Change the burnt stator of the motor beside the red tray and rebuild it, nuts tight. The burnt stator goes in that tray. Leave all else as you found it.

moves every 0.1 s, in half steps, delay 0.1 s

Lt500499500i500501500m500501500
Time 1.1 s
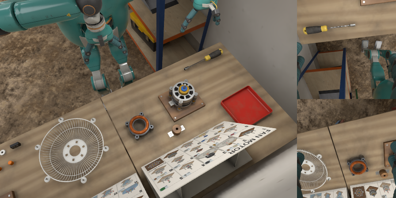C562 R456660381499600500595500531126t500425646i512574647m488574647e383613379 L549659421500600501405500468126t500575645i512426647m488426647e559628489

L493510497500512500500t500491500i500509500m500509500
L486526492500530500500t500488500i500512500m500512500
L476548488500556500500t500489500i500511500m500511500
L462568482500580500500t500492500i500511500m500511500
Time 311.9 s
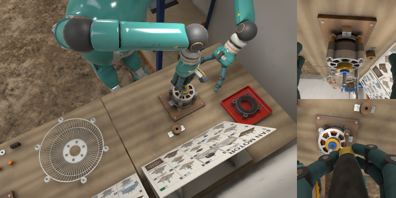C562 R529669355500600500421500439015t500483645i512515646m488516646e455603353 L558695382450582472549500413126t500575646i512426647m488426647e584640473

R498486500500450500500e496518480
R498496498500406500500e500534467
R499500496500384500500
R499500496500380500500
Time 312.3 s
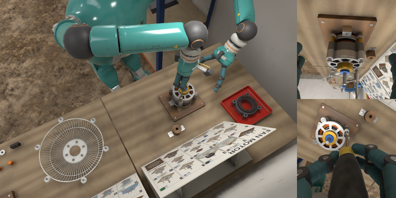C562 R528667355500600500468500405015t500483645i512515646m488516646e454608348 L558695382450582472549500413126t500575646i512426647m488426647e584639473

R500500498500380500500e503522485
R500500498500380500500
R502500498498380500500
R502500498498380498500e504518489
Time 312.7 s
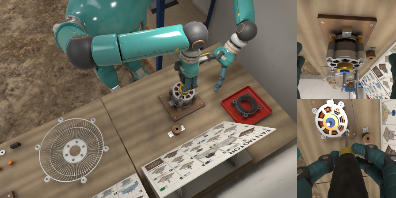C562 R529667355499600500544500410015t500483645i512515646m488516646e455612346 L558695383450582472549500413126t500575646i512426647m488426647e584640473

R502500500500382500500
R502498500500386500500e503510495
R502500500500384500500
R502498500500380500500e501512494
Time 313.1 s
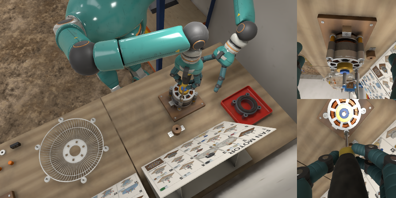C562 R529667354500600500597500476015t500483645i512515646m488516646e455616344 L558695382450582472549500413126t500575646i512426647m488426647e584640473

R502500500500380500500
R502500502498380500500
R502502502498380500500e503518493
R502500502500380500500
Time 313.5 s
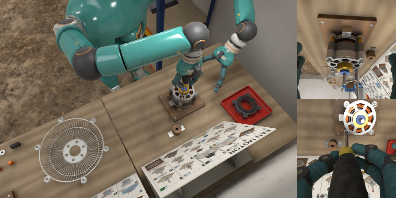C562 R529667355500600500579500561015t500483645i512515646m488516646e457620342 L558695382450582472549500413126t500575646i512426647m488426647e584639473

R500498502500380500500e505514495
R500500502500380500500
R500498502498380500500e503516495
R500502502498378500500
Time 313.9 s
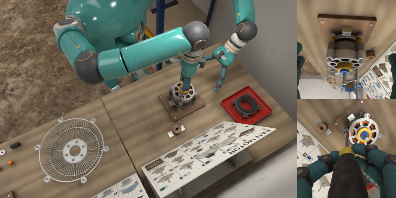C562 R530667355500600500502500600015t500483645i512515646m488516646e458623341 L558695382450582472549500413126t500575646i512426647m488426647e584639473

R500498502500380500500e504512497
R500500500500382500500
R498498500500398500500
R498500500500420500500e502506498
